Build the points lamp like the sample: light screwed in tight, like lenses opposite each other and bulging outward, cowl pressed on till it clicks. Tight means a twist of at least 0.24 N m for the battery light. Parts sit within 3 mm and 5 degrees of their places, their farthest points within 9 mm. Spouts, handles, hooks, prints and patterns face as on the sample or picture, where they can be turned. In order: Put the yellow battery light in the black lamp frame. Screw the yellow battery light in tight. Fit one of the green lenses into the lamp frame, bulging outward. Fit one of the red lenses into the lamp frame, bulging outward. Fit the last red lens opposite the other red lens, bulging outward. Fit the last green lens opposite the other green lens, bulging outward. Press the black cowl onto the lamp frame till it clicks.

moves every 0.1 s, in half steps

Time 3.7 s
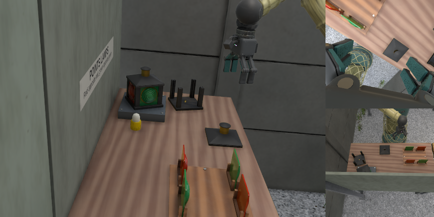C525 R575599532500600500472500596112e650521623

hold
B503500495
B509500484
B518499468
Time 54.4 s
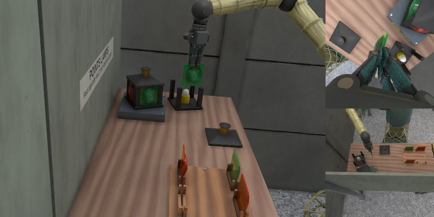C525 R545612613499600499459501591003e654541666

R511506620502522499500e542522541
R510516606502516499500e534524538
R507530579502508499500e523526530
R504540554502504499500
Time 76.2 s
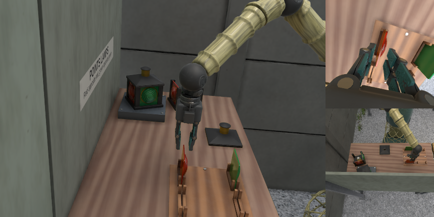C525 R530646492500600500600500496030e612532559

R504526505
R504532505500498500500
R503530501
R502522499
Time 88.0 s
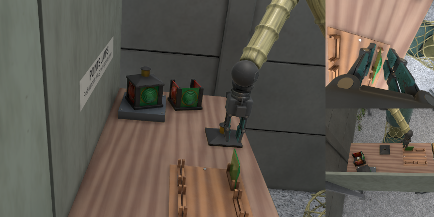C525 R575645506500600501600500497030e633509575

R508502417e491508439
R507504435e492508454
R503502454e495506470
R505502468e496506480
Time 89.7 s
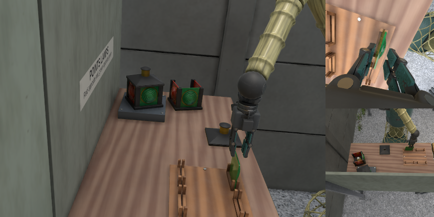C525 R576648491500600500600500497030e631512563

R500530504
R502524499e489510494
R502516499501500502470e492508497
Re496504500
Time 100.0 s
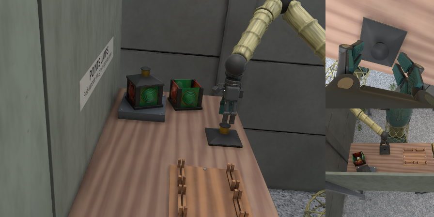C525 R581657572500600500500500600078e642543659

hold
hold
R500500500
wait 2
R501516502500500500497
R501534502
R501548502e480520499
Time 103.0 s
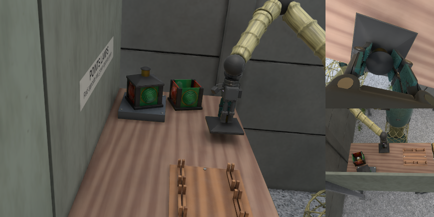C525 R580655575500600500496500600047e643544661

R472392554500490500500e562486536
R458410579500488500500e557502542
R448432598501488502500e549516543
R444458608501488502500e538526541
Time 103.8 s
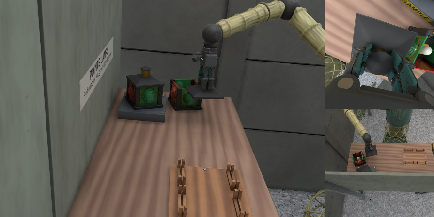C525 R560637615500600499479501598047e659552677

R450500597501490502500
R459498581501494502500
R466498567503496501500e497516508
R475498546
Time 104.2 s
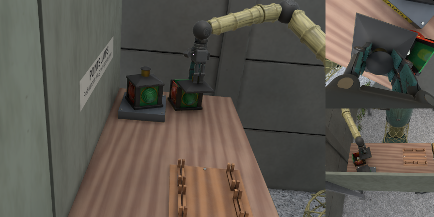C525 R550637634500600500474500596047e659556679

R484498530
R493496514
hold
hold
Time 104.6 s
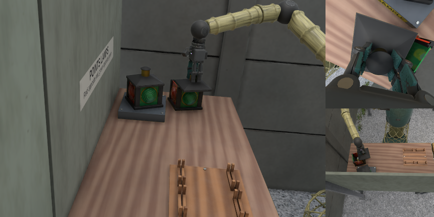C525 R549637637500600500474500596047e659557679

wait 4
R501494497
hold
hold
hold
R495496515
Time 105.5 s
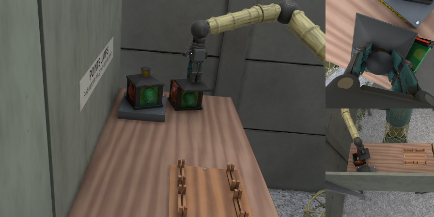C525 R549637637500600500474500596047e659557679

R491496536
R486500557
R482502568e503522512
R481502566e503522512
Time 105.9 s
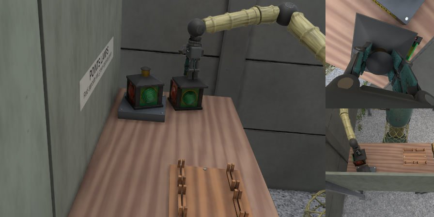C525 R545638650500600500474500596047e659560681

R485506555
R491506538
R496506523
R497506510
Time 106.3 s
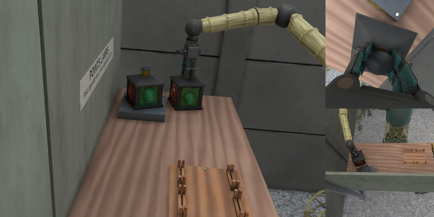C525 R543640658500600500474500596047e659562682

R500506500
R501506497
R501506497
R501506497
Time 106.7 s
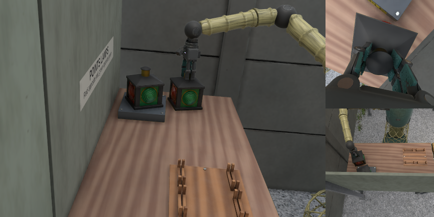C525 R543643658500600500474500597047e659563682

R499504498
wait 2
R502498499
R502502499
R502506499
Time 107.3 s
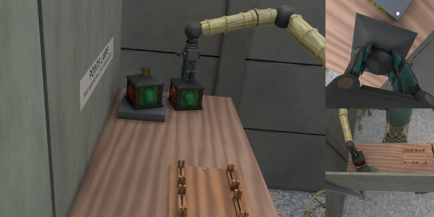C525 R543644658500600500474500596047e659563682

R501512497500500500500
R499514498
R500520500
R500524500
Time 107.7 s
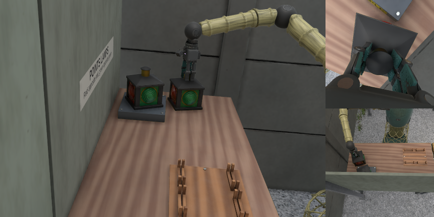C525 R543644658500600500474500596047e658563682

R500530500
R500534500
R500540500
R500544500
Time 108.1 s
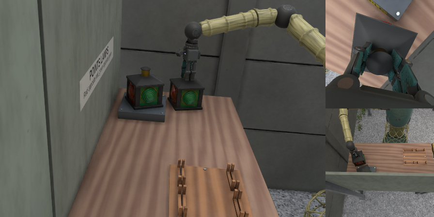C525 R543644658500600500474500596047e658563682

R498500501
hold
hold
hold
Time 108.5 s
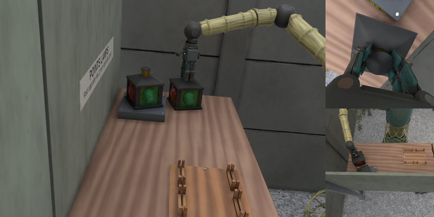C525 R543644658500600500474500597047e658563681

hold
hold
R505496496
R505492496
hold
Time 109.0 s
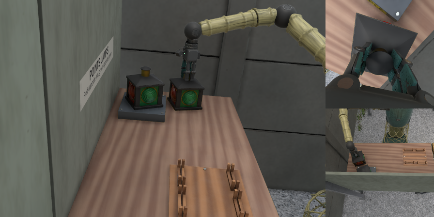C525 R543644658500600500474500597047e659562682

hold
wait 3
R501494497500500500531
hold
hold
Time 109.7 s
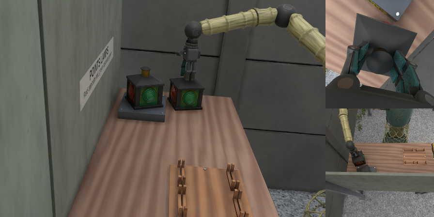C525 R543643658500600500474500596060e659562682

R501496497
R500480500
R500456500e506490500
R501428497e509482496
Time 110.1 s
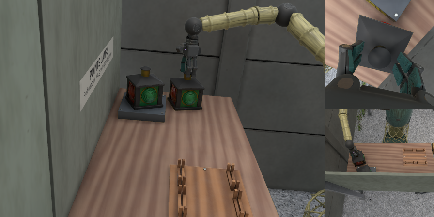C525 R543637658500600499474500596078e659561681

R501412497e512472491
R501412497e508470488
R501424497e504474490
R499446498e503482492
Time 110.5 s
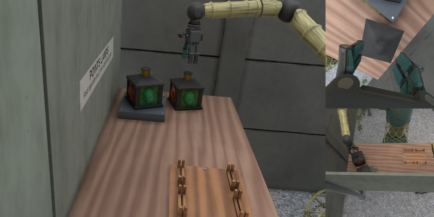C525 R543619658499600499474500596078e661555679

R499462498
R499482498
hold
R500500500
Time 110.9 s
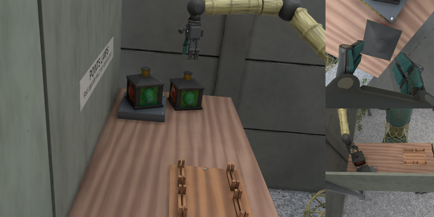C525 R543616658500600500474500596078e661553678

hold
hold
hold
hold
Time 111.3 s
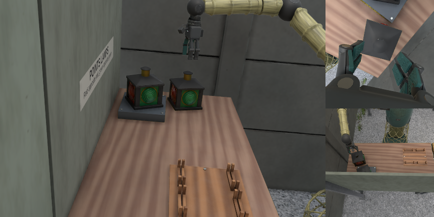C525 R543616658500600500474500596078e661553679

hold
hold
hold
hold
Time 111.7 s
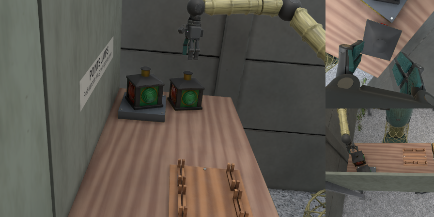C525 R543616658500600500474500596078e661553679

done
